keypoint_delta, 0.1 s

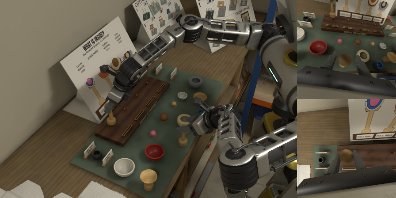R -145 850 952, -40 91 13, 30 0 95, 39. L 134 881 884, -60 65 46, 61 0 79, 56. Base. Camera 992, 0 65 76, 100 0 0

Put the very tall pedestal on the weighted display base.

R500503501502500506498500494 L500506500
